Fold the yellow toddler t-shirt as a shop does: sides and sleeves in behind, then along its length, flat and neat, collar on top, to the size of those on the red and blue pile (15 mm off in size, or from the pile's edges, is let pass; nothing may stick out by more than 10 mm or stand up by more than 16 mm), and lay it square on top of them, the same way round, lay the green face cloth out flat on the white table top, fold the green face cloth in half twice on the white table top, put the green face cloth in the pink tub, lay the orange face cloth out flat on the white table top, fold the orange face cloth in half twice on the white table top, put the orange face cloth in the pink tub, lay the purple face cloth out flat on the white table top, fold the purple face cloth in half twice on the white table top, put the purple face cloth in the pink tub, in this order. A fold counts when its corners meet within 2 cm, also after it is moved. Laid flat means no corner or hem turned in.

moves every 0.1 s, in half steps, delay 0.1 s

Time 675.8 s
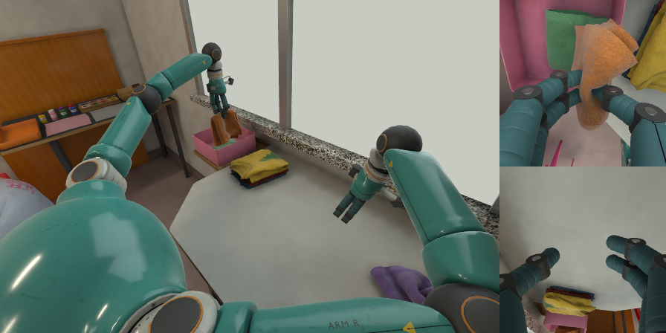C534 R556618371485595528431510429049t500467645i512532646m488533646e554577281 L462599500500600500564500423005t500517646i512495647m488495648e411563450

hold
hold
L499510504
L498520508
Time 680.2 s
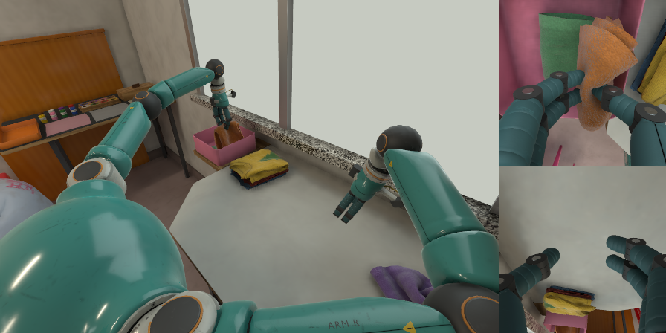C534 R556618371485595528431510429049t500467645i512532646m488533646e554577281 L463613502501600499563498422005t500517646i512495647m488495648e410568451

L513482484495506497500
L513482484493508495500
L514482482491508494500
L516484481491508494500
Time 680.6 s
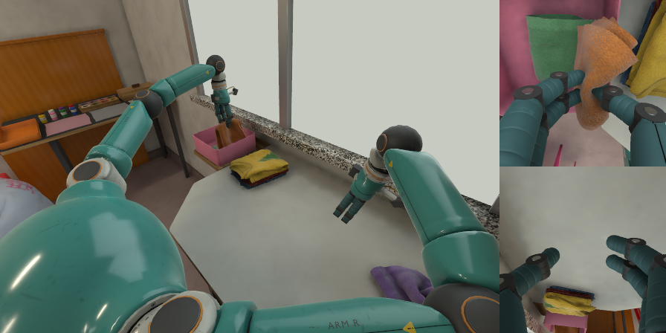C534 R556618371485595528431510429049t500467645i512532646m488533646e554577281 L466609499504600495559493419005t500517646i512495647m488496647e411567451

L516488481491510494500
L516494481491510494500
L516498481491508494500
L514500482493506496500i500511495
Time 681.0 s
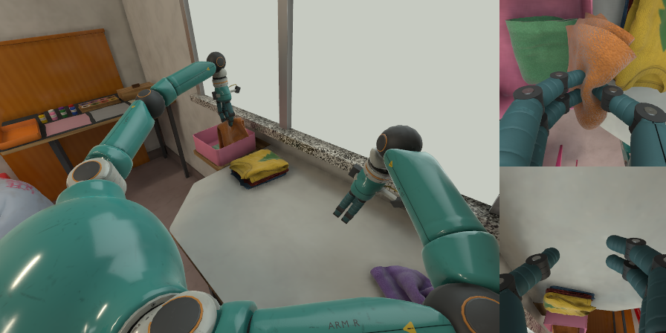C534 R556618371485595528431510429049t500467645i512532646m488533646e554577281 L469607494508599488553485416005t500517646i512495647m488496647e414567450

L511500484493506496500
L511502486495504497500
L507502493496502497500
hold
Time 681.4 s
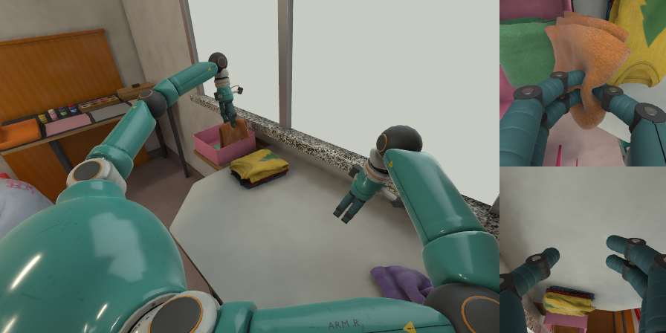C534 R556618371485595528431510429049t500467645i512532646m488533646e554577281 L472607491510598482549480415005t500517646i512495647m488496647e415567450

hold
hold
hold
L498506500
L498512502
